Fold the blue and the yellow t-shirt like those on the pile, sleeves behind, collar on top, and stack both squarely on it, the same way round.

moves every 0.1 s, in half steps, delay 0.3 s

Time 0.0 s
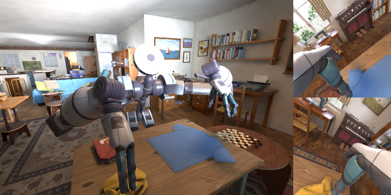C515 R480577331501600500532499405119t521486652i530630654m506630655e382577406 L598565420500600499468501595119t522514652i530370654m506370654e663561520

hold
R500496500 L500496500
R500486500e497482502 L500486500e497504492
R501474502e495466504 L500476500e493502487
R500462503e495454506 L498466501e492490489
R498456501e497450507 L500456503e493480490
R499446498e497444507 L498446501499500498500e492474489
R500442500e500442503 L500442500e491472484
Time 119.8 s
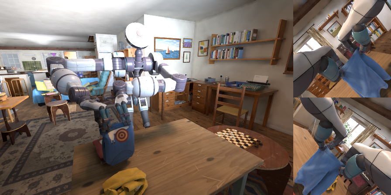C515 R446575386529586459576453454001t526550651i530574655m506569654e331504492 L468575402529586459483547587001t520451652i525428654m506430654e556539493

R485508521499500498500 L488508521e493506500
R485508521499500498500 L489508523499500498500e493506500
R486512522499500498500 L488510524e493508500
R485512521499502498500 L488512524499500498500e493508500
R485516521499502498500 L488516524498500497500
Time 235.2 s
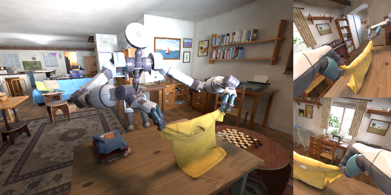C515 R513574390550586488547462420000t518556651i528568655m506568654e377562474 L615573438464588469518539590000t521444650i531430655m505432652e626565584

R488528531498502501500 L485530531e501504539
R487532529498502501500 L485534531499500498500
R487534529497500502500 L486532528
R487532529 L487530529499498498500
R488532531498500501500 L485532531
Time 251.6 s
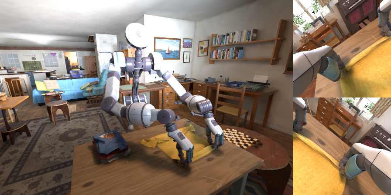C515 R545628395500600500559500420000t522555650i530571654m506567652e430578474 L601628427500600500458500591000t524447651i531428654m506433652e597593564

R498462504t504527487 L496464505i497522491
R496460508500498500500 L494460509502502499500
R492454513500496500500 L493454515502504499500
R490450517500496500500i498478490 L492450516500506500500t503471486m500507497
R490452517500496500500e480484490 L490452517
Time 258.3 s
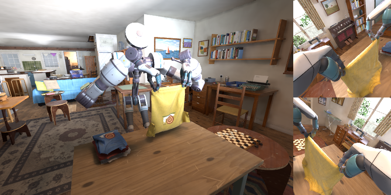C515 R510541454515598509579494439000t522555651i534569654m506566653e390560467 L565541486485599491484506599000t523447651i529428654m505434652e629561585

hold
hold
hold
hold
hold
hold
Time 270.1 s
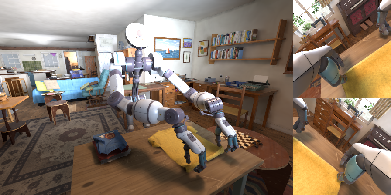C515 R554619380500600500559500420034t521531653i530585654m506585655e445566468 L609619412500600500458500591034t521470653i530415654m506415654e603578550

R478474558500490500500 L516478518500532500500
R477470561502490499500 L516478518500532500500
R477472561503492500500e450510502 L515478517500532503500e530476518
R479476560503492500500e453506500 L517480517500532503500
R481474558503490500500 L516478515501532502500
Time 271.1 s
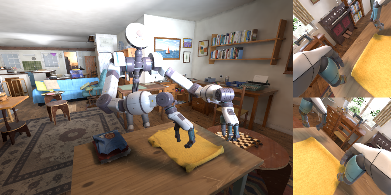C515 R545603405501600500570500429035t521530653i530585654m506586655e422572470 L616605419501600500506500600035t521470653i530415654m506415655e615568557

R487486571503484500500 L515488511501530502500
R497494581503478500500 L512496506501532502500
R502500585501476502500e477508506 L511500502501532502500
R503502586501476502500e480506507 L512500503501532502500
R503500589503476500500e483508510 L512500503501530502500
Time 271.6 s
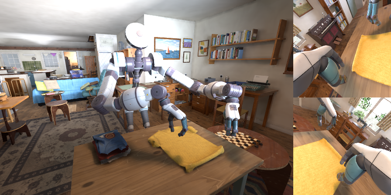C515 R540597421500600500577500436035t521530653i530585654m506586655e415574471 L619601423501600500531500595035t521470653i530415654m506415654e617565557

R502500588502476499500e485510511 L511498502500530500500
R502500588502476499500e487510509 L510500503500532500500
R503502582503478500500 L511502505500530500500
R502500550503486500500 L508498501500518500500
R501500519
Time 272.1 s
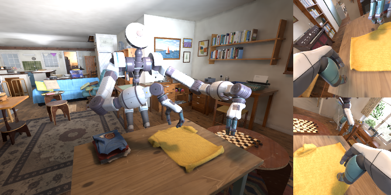C515 R541597446500600499590499456035t521530653i530585654m506586655e409577474 L623601424500600500560500580035t521470653i530415654m506415654e616560549

hold
hold
hold
hold
R527506513500488500500i500501500 L488508504502506499500
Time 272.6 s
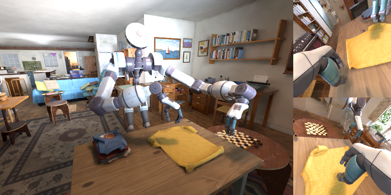C515 R541597455500600501593500463035t521530653i530585654m506586655e408578475 L624601424500600500569500573035t521470653i530415654m506415654e615559547

R552512527500474500500t500499500m500501500 L475514506502510499500
R562516534500470500500 L469518508500512500500
R561518533500470500500t500498500i500501500m500502500 L471516508500514500500
R561516533500470500500m500501500 L470516510501514502500
R561514533499468498500i500502500m500501500 L467516506501512502500
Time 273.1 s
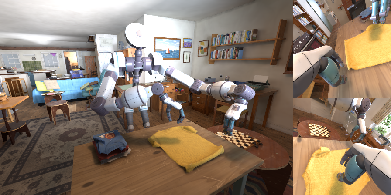C515 R546598458500600501596500472035t521530653i530586654m506586655e413578474 L621602425501600500571499570035t521470653i530415654m506415654e615560547

R560514531500470497500t500499500i500501500 L469516508500512500500
R560516531502470499500t500499500i500501500m500501500 L469514508500514500500
R559516534500470500500 L470514507501514502500
R561514533500470500500t500498500i500501500m500501500 L470516507501512502500
R561516533500470500500m500501500 L469518508500512500500
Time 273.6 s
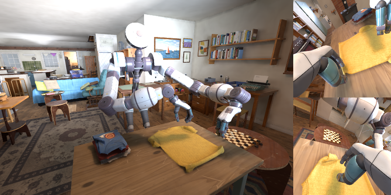C515 R563602467500600500600500500039t521529653i530588655m506588655e427578473 L613607427501600500579499561035t521470653i530415654m506415654e613563548

R557516531500472497500i500501500e561490503 L470518507500512500500
R546528526500482497500 L478526504500508500500
R533540518 L486538498
R525546514500500500500 L492544496
R524544512 L494542495e492508496
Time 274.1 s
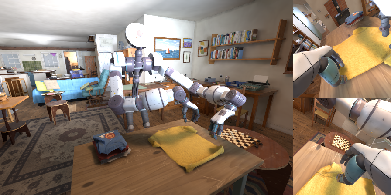C515 R579607476500600501596500528042t521527653i530589655m506589655e444575474 L605611429501600500586499551035t521470653i530415654m506415654e611566547

R514540509 L496536498
R505534506 L497528500
R500526500 L498522501
R499526498 L500522500
R500528500 L500524500
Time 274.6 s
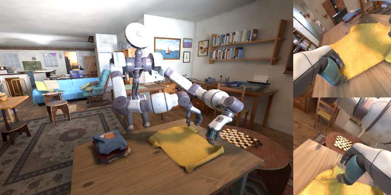C515 R586619480500600501595500531042t521527653i530589655m506589655e450580479 L602622428501600500587499550035t521470653i530415654m506415654e608569547

R501528502 L500522500
R500518500 L502514499
hold
L501502502500500500500
hold
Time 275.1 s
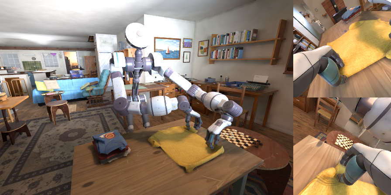C515 R586626480500600501595500530042t521527653i530589655m506589655e450582481 L602628428501600500587499550035t521470653i530415654m506415654e607571546

hold
R500502500 L499502498
R499504498t500502500i500498500m500498500 L498504497t500499500i500501500m500501500
Rt501504500
R499500498t501511499i500493499m500496499 L499502498
Rt501516497i500490498m500494498 L499502498t500499500
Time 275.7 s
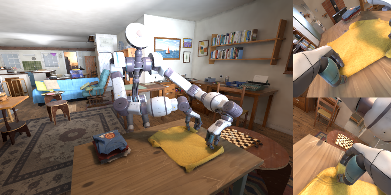C515 R585626480500600501595500530042t521527653i530589655m506589655e450582481 L602628428500600500587500550034t521470653i530415654m506415654e607571546

Rt501515497i500490498 Lt500498500m500501501
R499500498t500508498m500495499 L499502498t500496499i500501500m500501500
Rt500500501i500499500m500498500 Lt501487497i500507499m500504499
Rt499496502i500502501m500499501 L499504498t502479495i500512497m500506498
Rt500495501 Lt502479494i500513496m500507498
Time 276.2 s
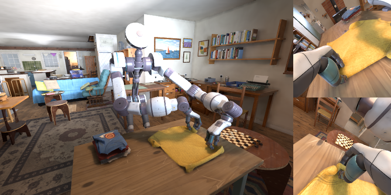C515 R585627479500600501595500530017t522543650i530578653m506582653e450582481 L602628428500600500587500550031t521468653i530417654m506417654e607571546

R498500501t500495501i500502501m500501501 Li500510497m500506498
Rt500494501i500504501m500502501 L499500498t500497500i500503500m500503500
Rt499493501i500505501m500503501 Lt499504502i500499501m500500501
R499502498 Lt499506502i500498501
L500500500t499506502i500498501m500500501
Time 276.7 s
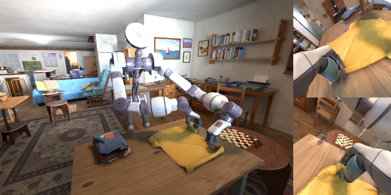C515 R585626479500600501595500530022t522538652i530580654m506581654e449582481 L601628427500600500587500550001t523448648i530428651m506425652e606571546

Lt499506502i500498501m500500501
Rt500501500i500498500m500498500 Li500498501m500499501
Rt501504500 Lt500505502i500497502m500498501
Rt500501500i500499500 L497500500t500506502i500496502m500497501
R499500498t500504499i500497499m500498499 Lt500507501i500495501m500496501
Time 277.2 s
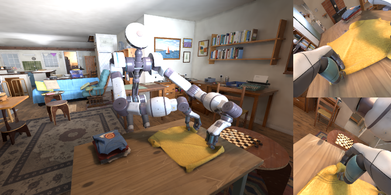C515 R585627479500600501595500530031t521532653i530584655m506584655e449582481 L601628427500600500587499550008t522454651i530426653m506425653e606571546

Rt500499500i500499500m500500499
Ri500501500m500501500 Li500496500m500497500
Ri500500501m500499501 Lt500500501m500499500
Rt500502500i500498500m500499500 Lt500499500
Rt501513497i500491497m500496498 Lt501494499i500503500m500502500
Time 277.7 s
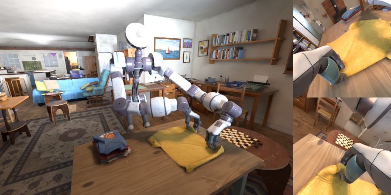C515 R584627479500600501595500530025t521535652i530581654m506581654e449582481 L601628427500600500587500550021t521463653i530422654m506421654e606571546

Rt502522494i500485495m500493497 L499502498t501488497i500507499m500504499
Rt500498501i500501501m500501501 Lt501487497i500508498m500505499
Rt500498501i500501501m500500501 Lt500492498
Rt500503500i500497500m500498500 Lt500498500i500502500
R497500500i500493498m500495499 Lt500502501i500500501
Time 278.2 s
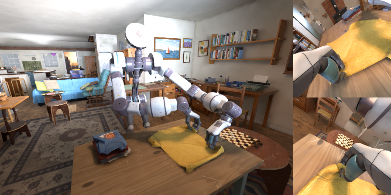C515 R584627479500600501595500530006t522548650i530572652m506577653e449582481 L601628427500600500587500550008t522453651i530427653m506424653e606571546

Rt501510497i500493498m500495499 Lt500501500
R497500500t501507498i500495499m500496499 L497500500t500498499i500502499m500502500
Rt501507498i500494499 Lt500496499i500503499m500503500
R499500498t501509497i500493498m500497499 L499502498t500492498i500505498m500504499
R499500498t501512496i499491497m500496499 L499500498t501489497i500507498m500504499
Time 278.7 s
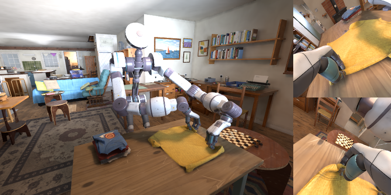C515 R584627479500600501595500530004t522548650i530571652m506574653e449582481 L601628427500600500587500550004t522452651i530429653m506426653e606571546

R497500500t502516494i499489496m500495499 L497500500t502484494i500511496m500506498
R497500500t502519493i499486495m501494499 L497500500t502480492i499514495m500507498
Rt503524490i500482493m501493498 L499502498t502479491i499516494m500506498
R499500498t503525489i500481492m501493497 L498500497t502477489i499518493m500506497
Rt504527488i499480492m500492497 Lt503476489i500519493m501506498
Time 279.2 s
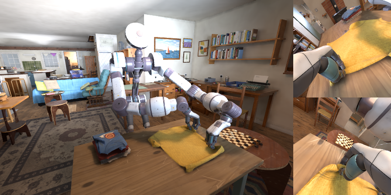C515 R584627479500600501595500530001t522549651i529570653m506570652e448582480 L600628427500600500587499550000t523449651i530429653m506432652e606571546

R496500498i498480492 L497502500t503474488i500520492
Rt504527488i498479492m500492497 L497502500t503473488m501506498
Rt505528488i500478491 Lt503472487i498521491m500506497
R500500500m501492496 Lm500507497
Rt505529487i500477490m501491496
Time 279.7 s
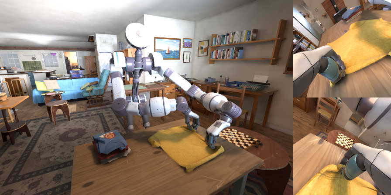C515 R583627478500600501595500530000t521550651i528570654m506568653e447582480 L599628427500600500587500550000t523448651i532431653m507434652e606571545

Lt504472487
R500496500t505529487 L500500500
R497486500 L500494500
R496474498 L499486498i497521491
R496466498 L499482498m500508497
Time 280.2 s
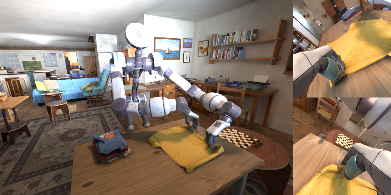C515 R583626478500600501595500530000t519550651i525570654m506568653e447582480 L599628427500600500587500550000t522448651i532431654m506434652e606571545

R496468498 L499482498
R497482500 L500490500t504471487
Li496520491
hold
Lt505471486i497521491m501509496
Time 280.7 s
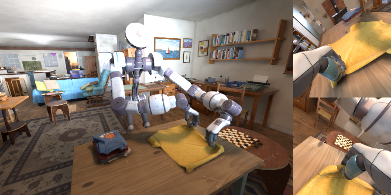C515 R582619478500600500595500530000t519550651i525570654m506568653e447580478 L599624426501600500587499550000t521447651i533433653m505435653e606570545

Li500523490
Lt507471486
Lm502510495
Lt505473487i494516492
Li493511494
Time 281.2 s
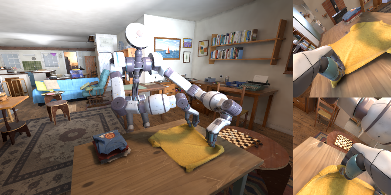C515 R582619478500600501595500530000t519550651i525570654m506568653e447580478 L599624426500600500587499550000t521444650i535438653m504434654e606570545

hold
Li494513493
Li498519491m502513494
hold
hold
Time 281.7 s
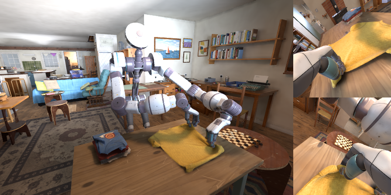C515 R582619478500600501595500530000t519550651i525570654m506568653e447580478 L599625426500600500587500550000t517439649i529436653m504430656e606570545

Li496515493m502516492
hold
hold
R498498501 L500498500
R497490502500500497500 L498492501502500499500
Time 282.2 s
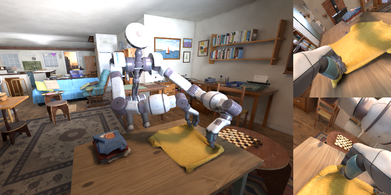C515 R582619478500600501595500530000t519550651i525570654m506568653e447580478 L599625426500600500587499550000t518439649i532441652m505429656e606570545

R496480501 L498486504502500496500
R494476502502500496500 L498484504502500496500
R494476502502500496500 L498484504502500496500
R493476500502500496500e487494492 L498484504502500496500
R493476500502500496500e486492491 L498484504502500496500
R490476500503498493500 L495484504504500495500
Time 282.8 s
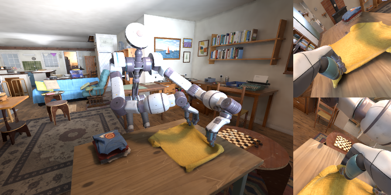C515 R581615478503600501595497530000t519550651i525570654m506568653e445580478 L599622427503600502587497550000t518439649i532441652m505429656e608569546

R487476499503494493500 L494486502504500495500
R483476497503494493500 L493484500504500495500
R483478497503494493500 L491484501504500492500
R483478497504494492500 L491484501504500492500
R486478498504494492500 L493486500504500495500
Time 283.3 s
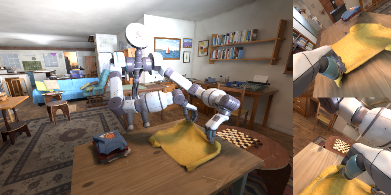C515 R579609478507600503594492532000t519550651i525570654m506568653e441579476 L598618428507600504586492550000t518439649i532441652m505429656e609568546

R492488499502496496500 L496490501
R497496500 L498498501502500499500
hold
hold
hold
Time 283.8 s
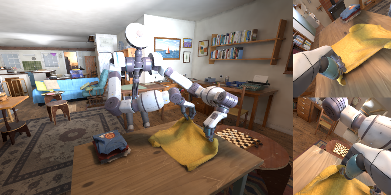C515 R575604478513599506592485537000t519550651i525570654m506568653e437579475 L596614428512599507586486550000t518439649i532441652m505429656e609566544

hold
hold
L500500497
hold
hold
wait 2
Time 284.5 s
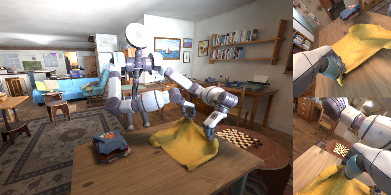C515 R575604478513599506592486537000t519550651i525570654m506568653e437579475 L596614428512599507586486550000t518439649i532441652m505429656e609566544

R490498493502498496500 L494498495502498496500
R479494485503496490500 L489496488504496492500
R471494481505496489500 L485494483505496489500
R471494481505496489500 L487496485506496488500
R472500478505494489500 L488500487506498488500
R473506480505494489500 L486504488506500491500
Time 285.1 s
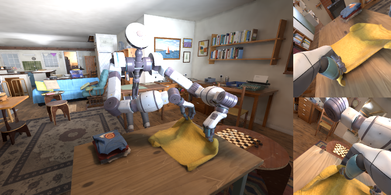C515 R573603476517598507591481538000t519550651i525570654m506568653e432581476 L595614427515598510584482551000t518439649i532441652m505429656e608565541

R472510478506496488500 L486504488506500491500
R471508477506496488500 L486506488506500491500
R473510480504496492500 L489508488506500491500
R478512484504496495500 L491508491504500492500
R482516486504496495500 L493508493503500493500
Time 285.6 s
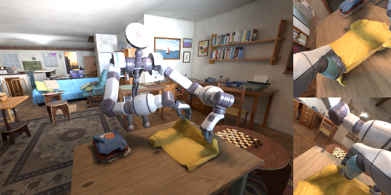C515 R566604471527595513586470541000t519550651i525570654m506568653e424584479 L592614424524596516581471551000t518439649i532441652m505429656e604563535

R482518486504498495500 L494510495504500495500
R481516487502498496500 L493508493504500495500
R479514485501496494500 L491508491504500495500
R479520485503496493500 L491510491503500493500
R479526485504496495500 L494512492503500493500e493492487
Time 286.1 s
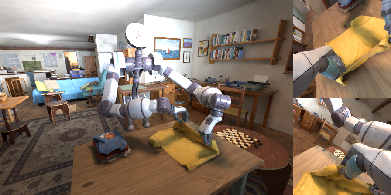C515 R560608466532593517583464542000t519550651i525570654m506568653e419587481 L590616422530593519579464549000t518439649i532441652m505429656e601562531

R481528487504496495500 L494514492504500495500
R482526486504496495500 L495512494504500495500i497514492
R485528489502494496500 L494512495
R491524491500494497500 L498510497500500497500
R494520495502496499500 L499508498500500497500t508478489
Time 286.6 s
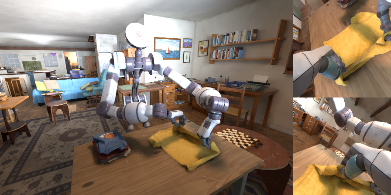C515 R555613462536591521580459544000t519550651i525570654m506568653e416590484 L588619420535591523577458548000t518439649i532441652m505429656e598561527

R494520495502496499500 L499508498
R495514496 L498504497
hold
hold
hold
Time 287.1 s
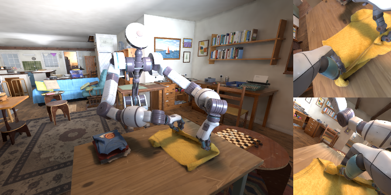C515 R553619461537590524576456547000t519550651i525570654m506568653e417591485 L588622419537590523576456548000t517438648i530440652m504429656e597561526

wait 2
L497502500
R503500500 L495502496t507486494i499509495m502513493
R504502502 L494500495t506504501i500497500m502505496
L494500495t505513505i500492503m501503498
R501502502 L493500497t505519505i500488503m501499498
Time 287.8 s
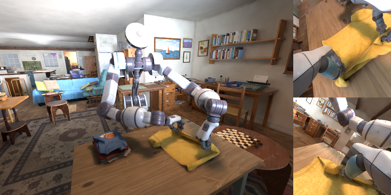C515 R553620461537590524576456547000t519550651i525570654m506568653e417591485 L587622419537590523576456548000t517438648i530440652m504429656e597561526

L492500496t506520506i500492503m501502498
R504502502 L491500494t508525506i500489502m501499497
L490502493t502508501i500498500m500500499
L490500493i500496500m500496501
R501500502 L490500493t498497499i500498500m500498501
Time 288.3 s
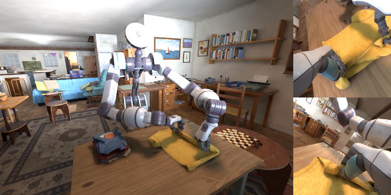C515 R553620461537590524576456547000t519550651i525570654m506568653e418592485 L585622417537590523576456548006t521455653i530430655m506429654e595561524

Re498496497 L487500492t499501500i500495500m500495501
R502500503 L487500492t499500500i500498500m500498500
R503500500 L487498492t500503500i500495500m500496500
L490498493t500501500i500499500m500499500
L494488492t500504500i500496500m500496500
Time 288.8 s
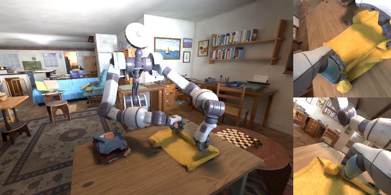C515 R554620461537590524576456547000t519550651i525570654m506568653e418591485 L582622416537590523576456548014t522460653i530426655m506425655e593561523

L499474491t500501500i500499500m500499500
L500468490t500504500i500496500m500496500
L503470493t500506500i500494500m500494500
L515470494496500508500t500507500i500493500m500493500
L529470496490500517500
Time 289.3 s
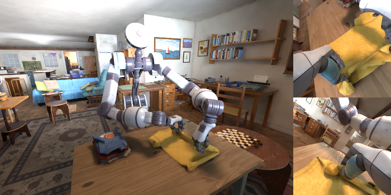C515 R554620461537590524576456547000t519550651i525570654m506568653e418591485 L580619413537590523576456548022t521463653i530421655m506420655e592560521

L540472501488500521500
L540474503488500521500
L537474500485500521500
R500500500 L536474499485500521500
L536474499488500521500
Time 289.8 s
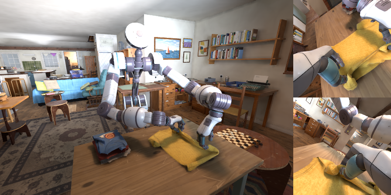C515 R554620462537590524576456547000t519550651i525570654m506568653e418591485 L586611412526595517581469550036t521470653i530414655m506413655e597558524

L534474500490500520500
L523486501492500513500
hold
hold
hold
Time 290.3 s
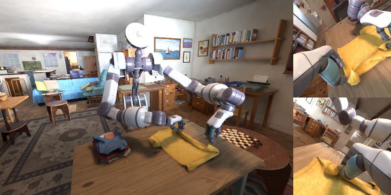C515 R554620462537590524576456547000t519550651i525570654m506568653e418591485 L594604411509599506584489553037t521470653i530414655m506413655e601558528

hold
R496500498 L500500500
R493500497t505521491i504482493m500494497
R492500496t503505499i504493498m500500499
R491500494t502495502i503501500m499504501
